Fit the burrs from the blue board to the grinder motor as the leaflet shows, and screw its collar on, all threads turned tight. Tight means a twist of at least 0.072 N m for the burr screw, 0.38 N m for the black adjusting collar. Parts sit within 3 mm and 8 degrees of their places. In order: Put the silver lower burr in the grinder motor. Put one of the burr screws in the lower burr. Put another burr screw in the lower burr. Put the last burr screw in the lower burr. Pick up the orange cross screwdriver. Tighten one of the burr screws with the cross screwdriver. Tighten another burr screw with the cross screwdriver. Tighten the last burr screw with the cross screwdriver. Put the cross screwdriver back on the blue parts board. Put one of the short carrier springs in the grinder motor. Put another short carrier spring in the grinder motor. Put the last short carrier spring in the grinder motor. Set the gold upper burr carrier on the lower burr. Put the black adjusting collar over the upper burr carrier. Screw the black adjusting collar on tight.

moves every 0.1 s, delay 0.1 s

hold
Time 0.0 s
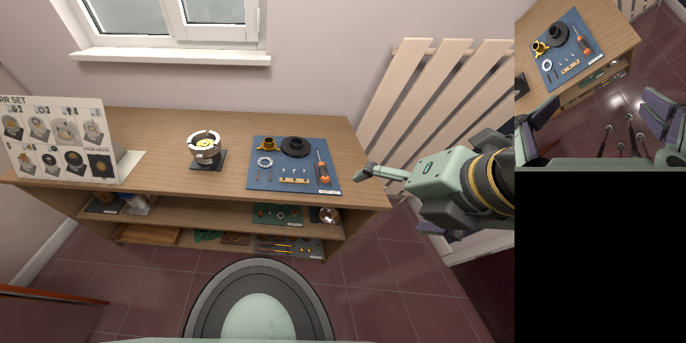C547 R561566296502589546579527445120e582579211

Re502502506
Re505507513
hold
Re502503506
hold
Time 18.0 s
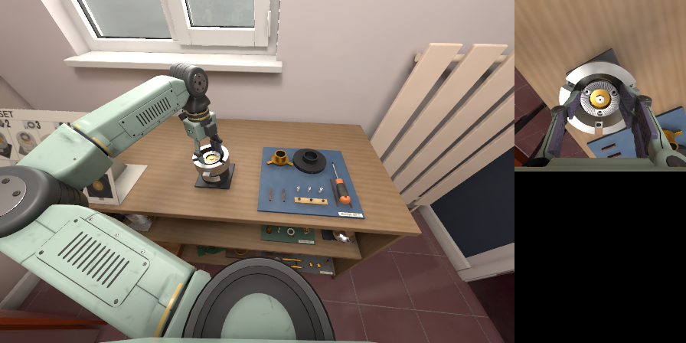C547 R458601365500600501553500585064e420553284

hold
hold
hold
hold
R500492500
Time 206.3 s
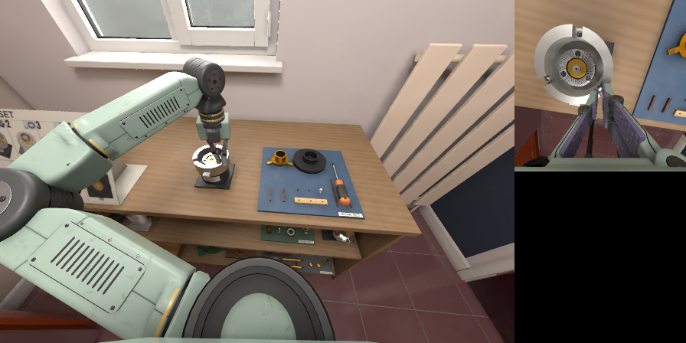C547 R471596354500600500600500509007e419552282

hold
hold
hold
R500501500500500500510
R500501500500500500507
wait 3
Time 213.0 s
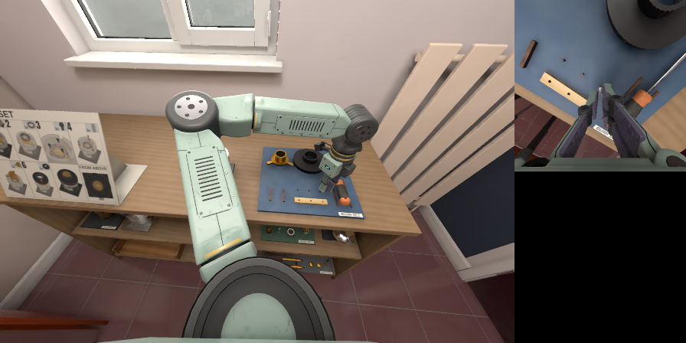C547 R558616341499600501584500554007e469548330

R490479504499499500500
R479477508499497500500e482495490
R466477513500495500500e471495484
R456478516500494500500e465495479
R450481518500493501500e463496476
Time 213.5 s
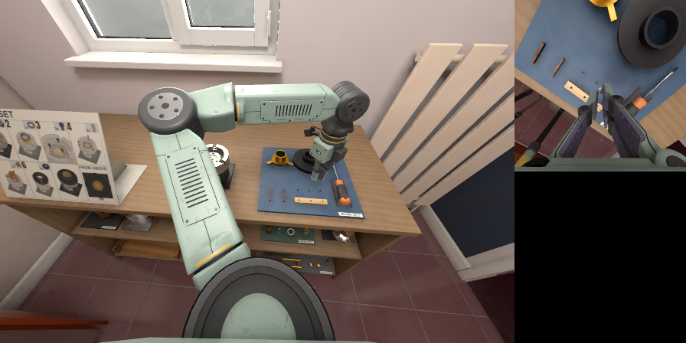C547 R547604345500600500581500559007e461545325

R447483520500491501500e465498475
R446486520499490500500
R445487520500490500500
R444488521500489501500
R446489520500489501500
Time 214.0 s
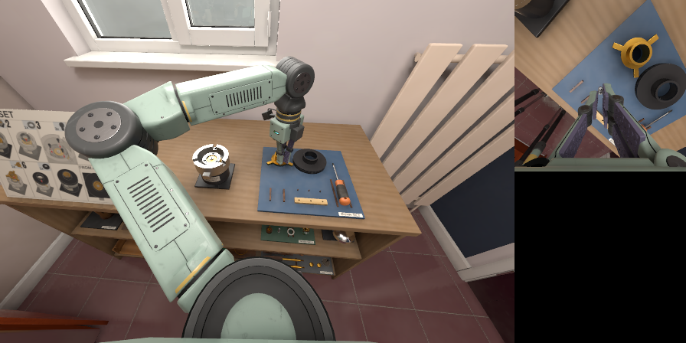C547 R518596356501600500570500572007e442544311

R445491521500489501500
R445492520500490501500
R445492520500490501500e486503483
R446493520501491501500e488505486
R446495520501492500500
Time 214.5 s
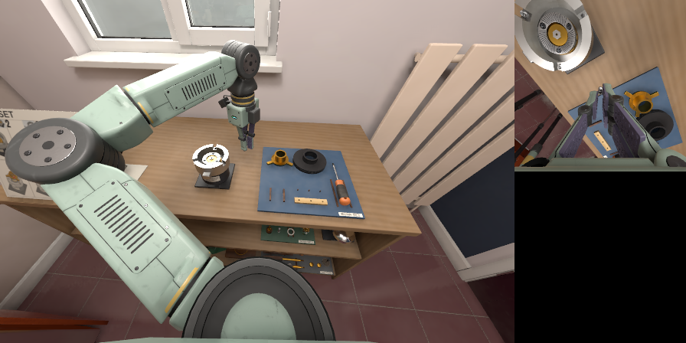C547 R488590367500600500554500584007e432544300

R448497520500493500500
R456500517500495501500
R465503513500497501500
R478506508
R490508504
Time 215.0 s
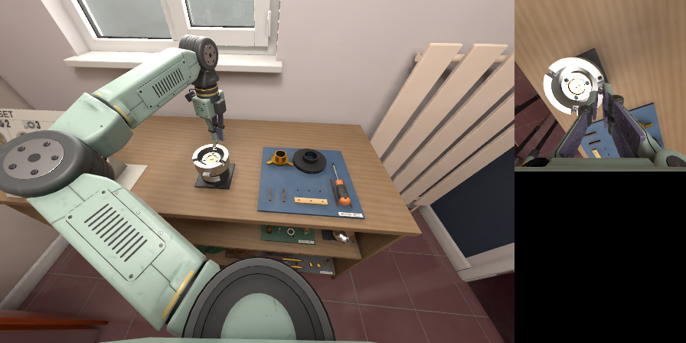C547 R464590376500600499546500589007e428547295

R497506502501500501500
hold
hold
hold
hold
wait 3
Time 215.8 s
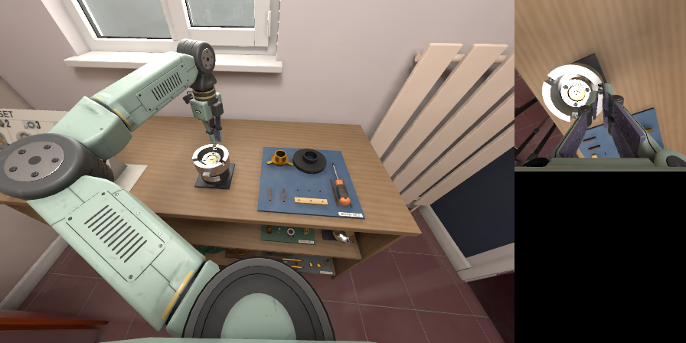C547 R463592376500600500546500589007e427548295

R500503500
R500507500
R499508500
R499507500
R500506500
R500506500
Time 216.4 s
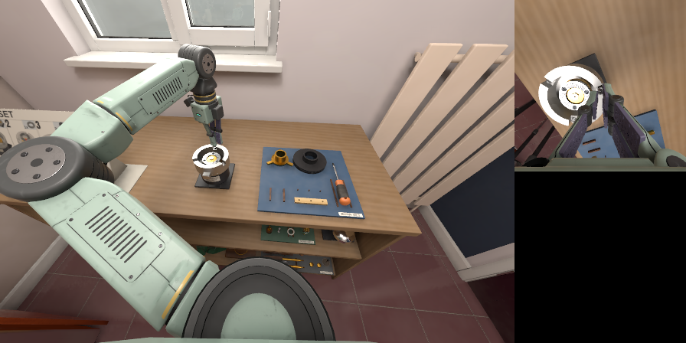C547 R462595376500600500546500589007e427549295

R500505500
R500504500
hold
hold
R500500500500500500510
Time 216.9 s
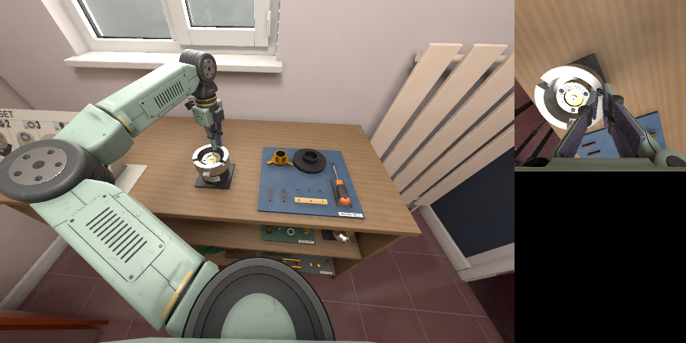C547 R462597376500600500546500589007e426550295

R500500500500500500507
hold
hold
hold
hold
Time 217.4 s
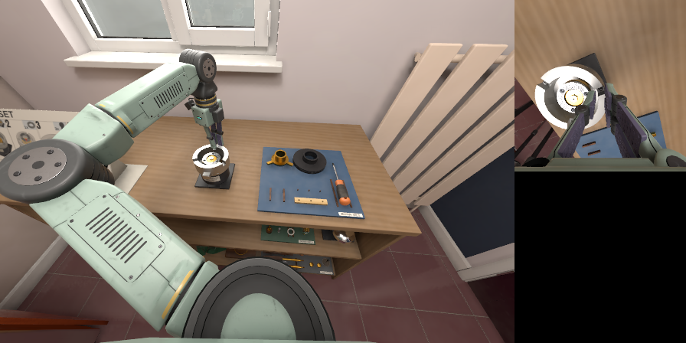C547 R462597376500600500546500589014e426550295

R500501500
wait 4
R501493500
R504485500500501501500
R513483501502505503500
R524486502503509506522
R537494503506515510500
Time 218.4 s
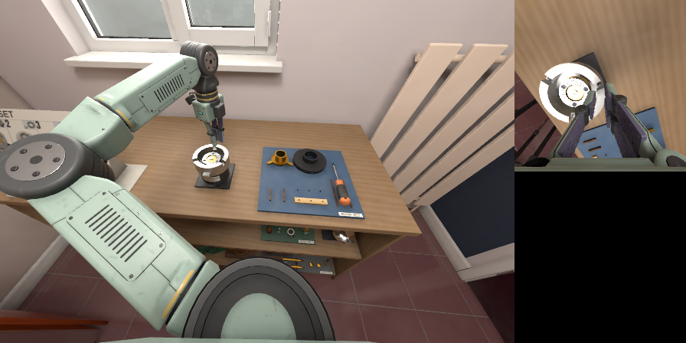C547 R465592377498600502549500587014e428547296

R548502504509522513540
R552508504513526514540e513494514
R553512505515529513540e510501514
R552514505517530512500e506514516
R551516505519529510500e505517515
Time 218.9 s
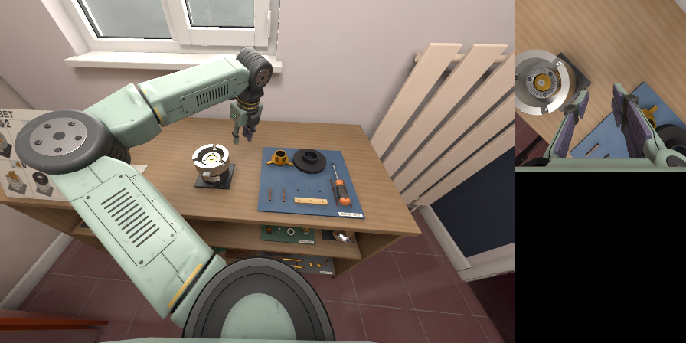C547 R490594379481595525580500561043e435543303

R552518505519527507500e505512513
R552519504518526506500e508510514
R546518503514521503500e508509513
R536517503510515501500e509511513
R523514502506508500500e506509510
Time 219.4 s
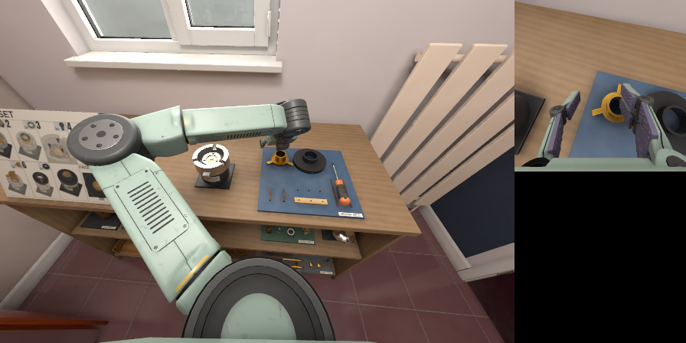C547 R517603381489578562599501516066e439549311

R513512501502503500500
hold
R501502500
hold
R500500500
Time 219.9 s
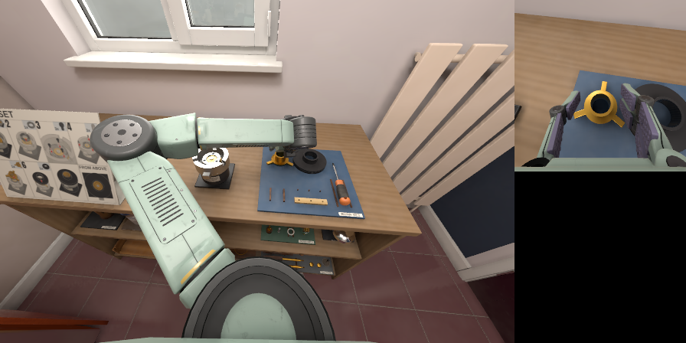C547 R524608381494574567600501509066e442552315

hold
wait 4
R500504501
R500508501
R500510500
R500511499
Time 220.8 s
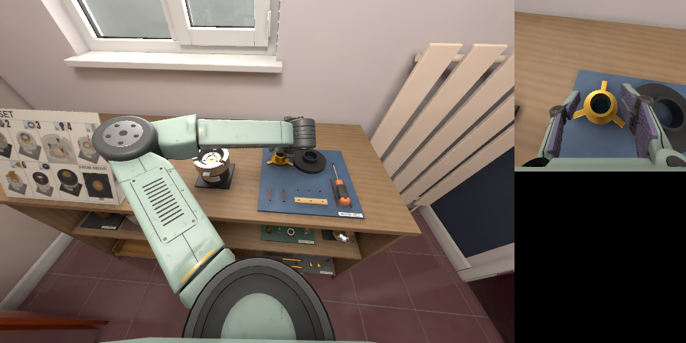C547 R524610382494574566600500509066e442553315

R501511500
R501510500
R500507500
R500505500
hold
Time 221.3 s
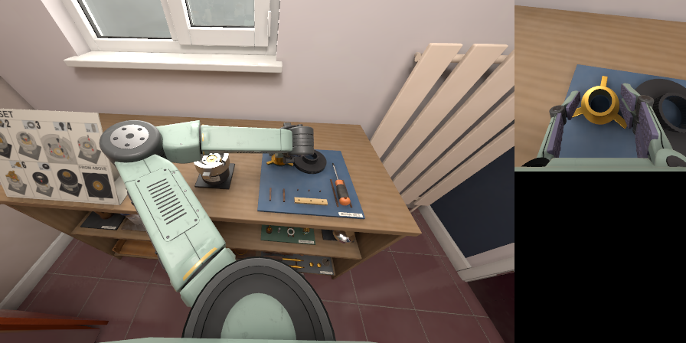C547 R524615382494574566600500509066e442556316

hold
R500500500500501500470
hold
R499500500
hold
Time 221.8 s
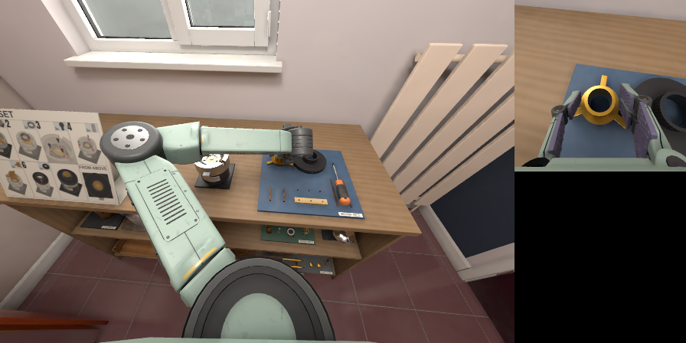C547 R524616382495574567600500508060e442556316

hold
hold
hold
hold
hold
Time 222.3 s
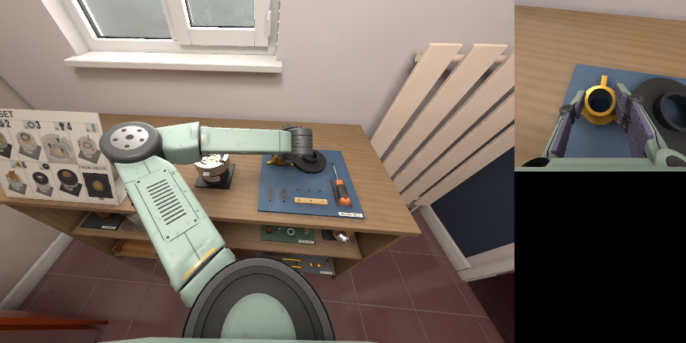C547 R524616382495574567600500508047e442556316

hold
R500491500
R499481499
R495468499
R488459496
R476455493
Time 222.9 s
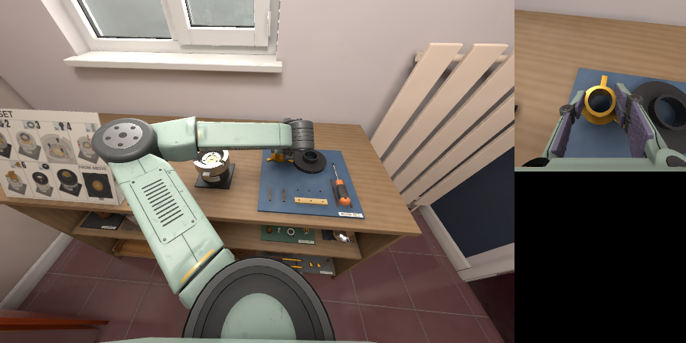C547 R523609381494575566600500508047e441553314

R464457489
R454466487
R448474486501500500500
R446483484
R444488484
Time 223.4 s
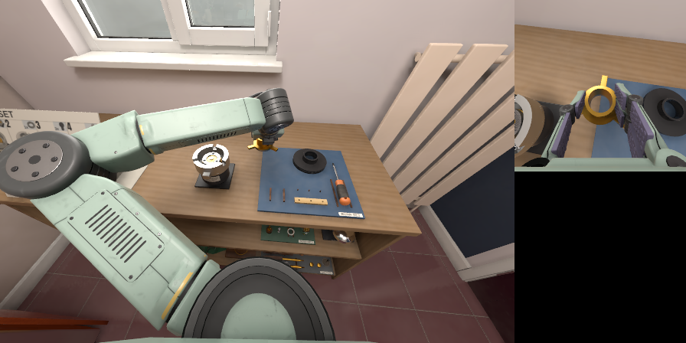C547 R503589375495575567600500507047e426548293

R443492484
R441494484500500500500
R445498484
R449501485
R462504488
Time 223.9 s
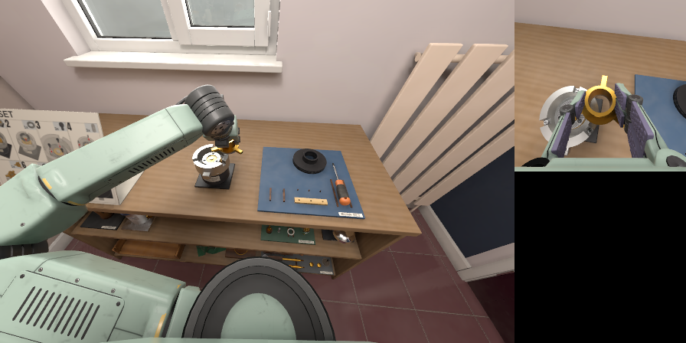C547 R473586367496574567600500507047e413558263

R472506492
R485508496e498507485
R495508498e500503495
R500504499e500501499
Re500499499
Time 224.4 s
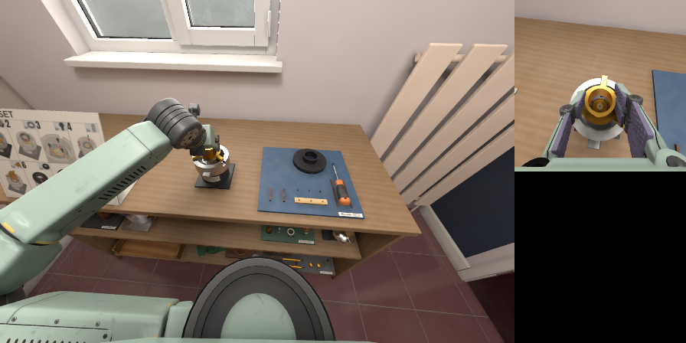C547 R460590363495574567600500507047e411564251

hold
hold
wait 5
R499501500500501500500
R499503500
R500503500
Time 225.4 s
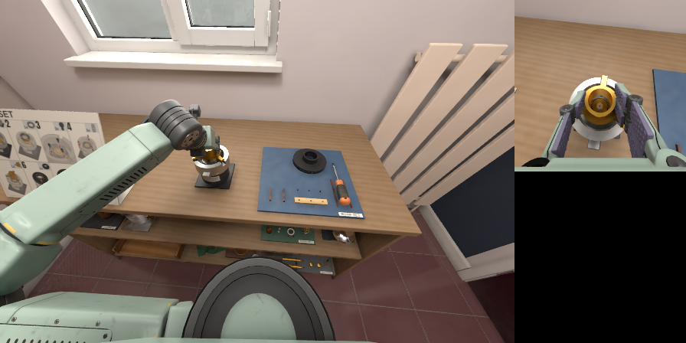C547 R460590363496574567600500507047e411564251

R500502500
R500500499500499500500
R500500499500498500500
R501500500500500500500
R501500500500502500500
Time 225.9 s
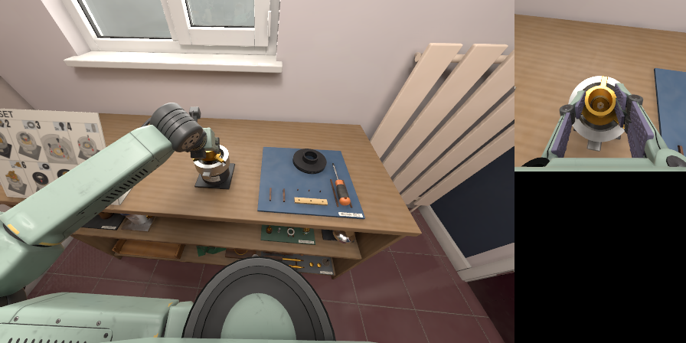C547 R460592363495575566600499508047e411565251

R500500500501503500500
hold
hold
R501500500500500501500
R501501500
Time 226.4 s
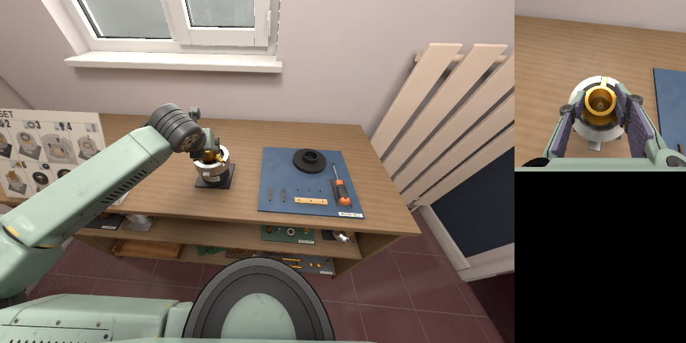C547 R460592363497574567600499506047e411566250

hold
hold
hold
R500500500
R500499501500500500500
R500499501500499500500
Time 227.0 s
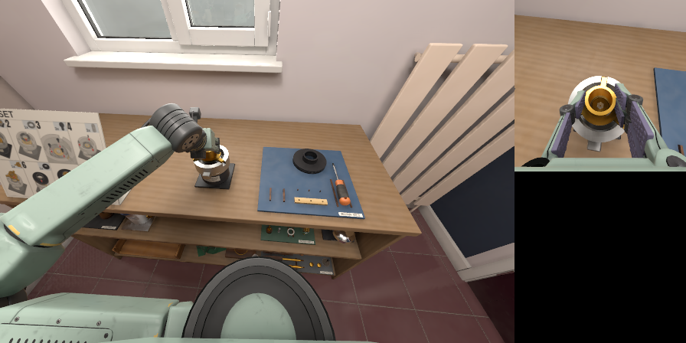C547 R460592363496575567600499507047e411565251

R500499500501497500500
R500499499501499500500
R499499499500502500500
R498498500500504500500
R499498499500504501500
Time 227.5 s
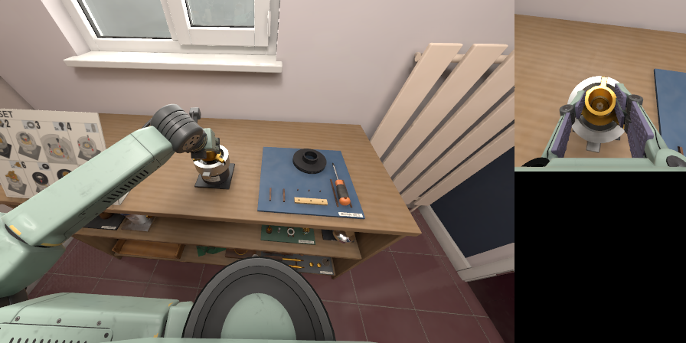C547 R460592363496574567600499507047e411565251

R499498498500502501500
R499498498500500501500
R499498498499498501500
R500498498499497500500
R500498498500500500500
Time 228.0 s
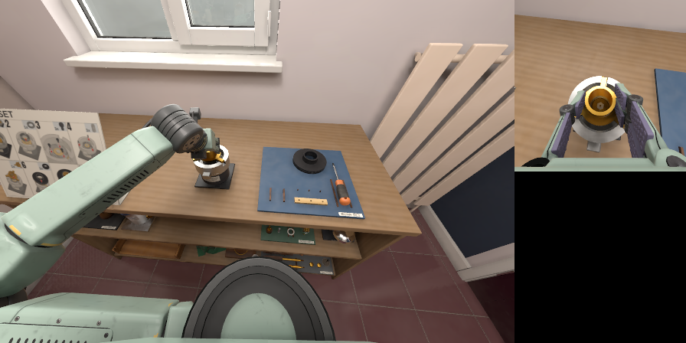C547 R460592363495574567600500508047e411565251

R501499498500503500500
R500499498500504500500
R500499499499504500500
R501498499499503501500
R501498499499500501500
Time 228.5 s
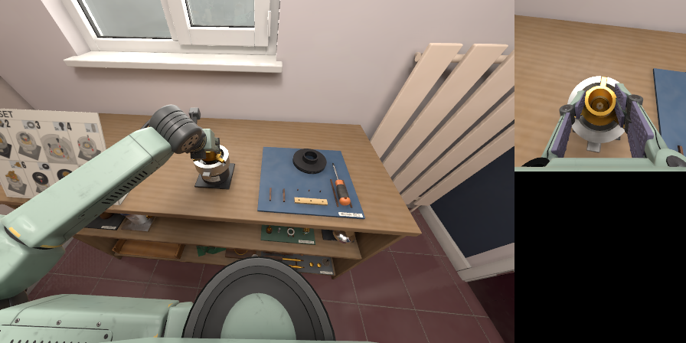C547 R460592363497574567600499506047e411566250

R501498499500498500500
R500499499500498500500
R500499499500500500500
R499499499500502500500
hold
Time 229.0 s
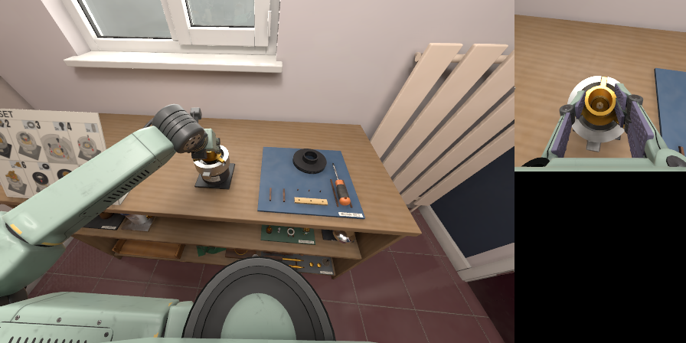C547 R460592363495574567600500508047e411565251

hold
R500499499
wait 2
R500501499
R500502499
R500502499
R500502500499501500513
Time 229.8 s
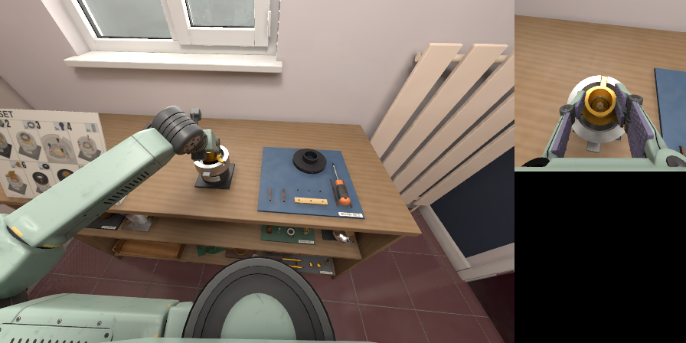C547 R460593363495574567600500507047e411566251

hold
R500501500
hold
hold
hold
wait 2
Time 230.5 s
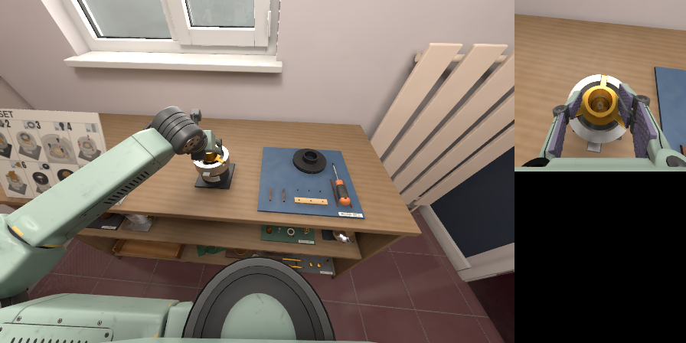C547 R460593363496575567600500506060e410566251

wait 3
R500491500
R501483500
R504479501500499500500
R510480502499498500500
R523486504497495500500
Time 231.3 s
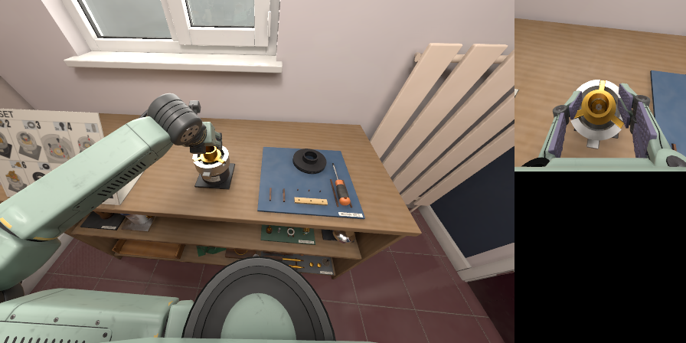C547 R461586364495575566600500507060e411563252

R536494507495491499505
R548501510491486498500
R554507511489482497512e531463573
R559510511488479496500e539482586
R557512511487477495506e544495582
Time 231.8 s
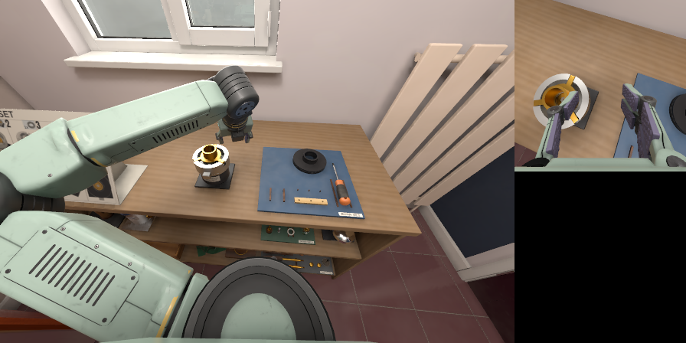C547 R484586368484584552595499531072e420545278

R557514510486476493500e550494571
R558515510487475492503e552496561
R559516510488475490500
R559518510489475489500
R558519511490476488500
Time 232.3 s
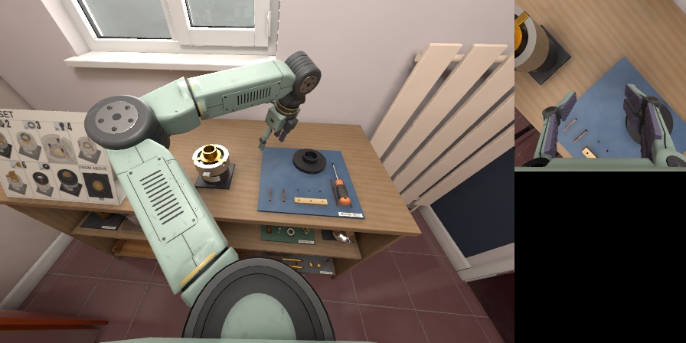C547 R516594374480596520571500571078e447543315

R558520511492477488500
R557521511494479488500
R554521510495482489500
R545520509497487491500
R535519507499491494500
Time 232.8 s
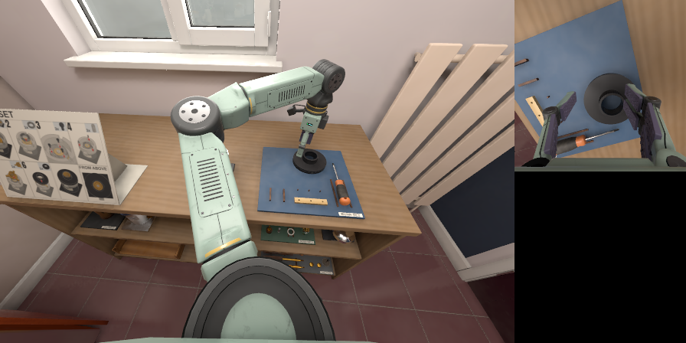C547 R546605379495600501538501592078e470551332

R523516505500495496500
R512512503
R505506502
hold
hold
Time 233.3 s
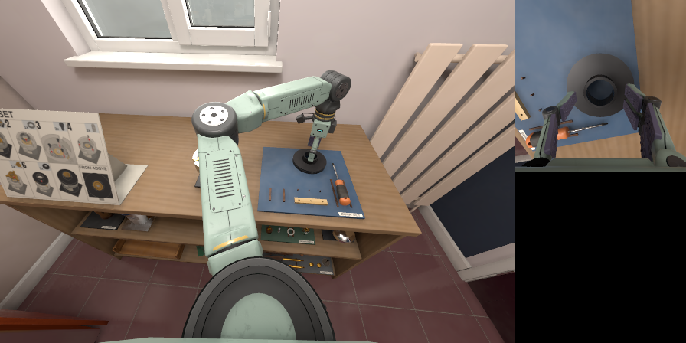C547 R555611381500600500532500595078e478556335

hold
hold
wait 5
R500504500
R500507500
R500510500
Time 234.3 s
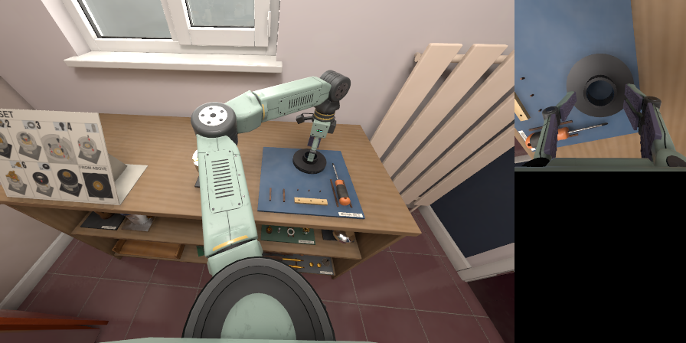C547 R555612381500600500532500595078e477556335

R500510500
R500510500
R500509500
R500507500
R500505500
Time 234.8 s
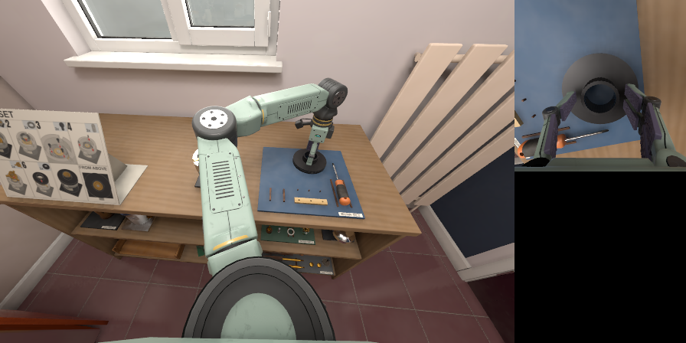C547 R555617381500600500532500595078e477559336

hold
hold
R500500500500500500470
hold
hold
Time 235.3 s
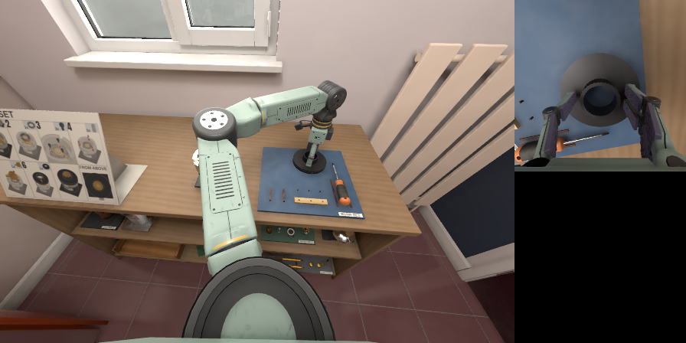C547 R555618381500600500532500595077e477559336

hold
hold
hold
hold
hold
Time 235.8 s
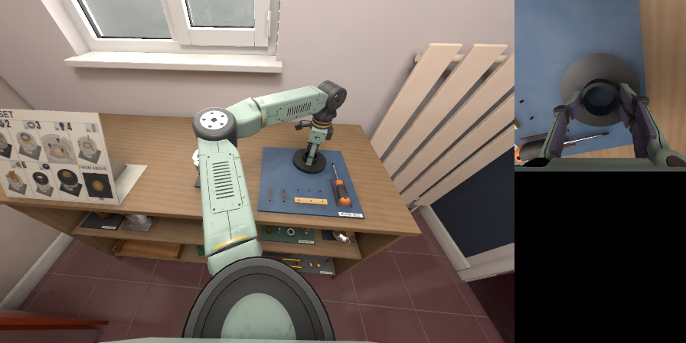C547 R555618381500600500532500595059e477559336

hold
hold
R498493499
R494486499e495497498
R485479497500498500500
R474476495500494500500
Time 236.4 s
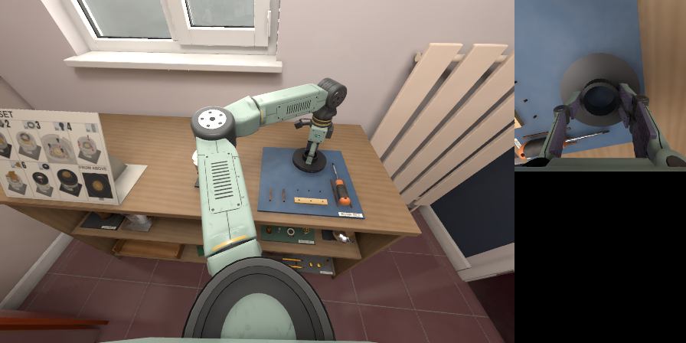C547 R554615381500600500532500595059e476559335

R461473493500490500500
R453472492500487500500
R448470491499484500500
R448471490499482500500
R447473490499480500500
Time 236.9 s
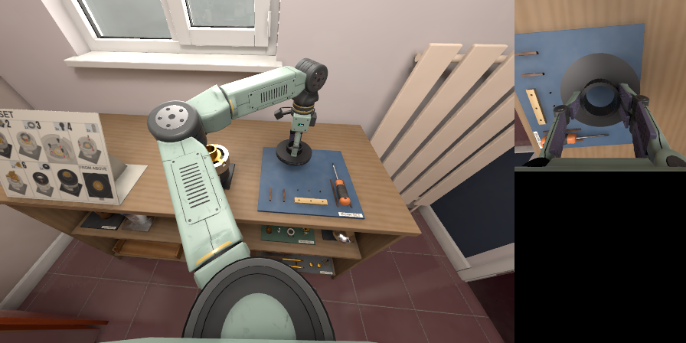C547 R533601377500600501513499599059e458551326

R445474490499479500500e466488470
R446475491499479501500e470490470
R445476490499478501500
R444476490500478500500
R443478490500479500500
